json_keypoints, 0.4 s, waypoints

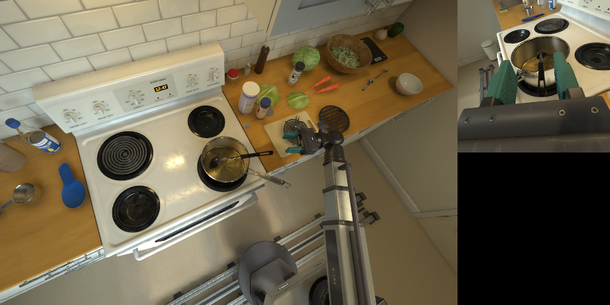R 604 -116 243, 34 94 -3, 94 -34 0, 50. Base. Camera 440 308 937, 29 -25 -92, -43 -90 11
{"arm": {"points": [564.1, -228.7, 246.6, 571.5, -104.0, 243.1, 637.1, -127.3, 243.2]}, "base": [0.0, 0.0, 0.000]}

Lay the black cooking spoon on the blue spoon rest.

{"arm": {"points": [564.1, -228.7, 141.3, 571.5, -104.0, 140.1, 637.1, -127.3, 140.1]}}
